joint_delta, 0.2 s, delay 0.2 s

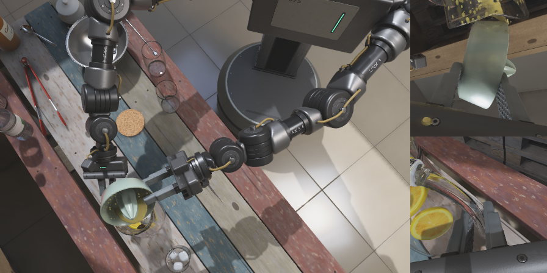R joints -64 133 38 76 -4 4 -64, 782 -430 100, 83 24 -50, 29 -96 1, 14. L joints 84 -24 -57 35 -12 -10 25, 741 -307 254, 64 -77 -1, 65 53 54, 42. Torso joints 573. Camera 787 -155 1073, -25 -6 -97, -25 97 0

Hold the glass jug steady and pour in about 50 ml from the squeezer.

R500499501500500503503493 L496499508503505497507490
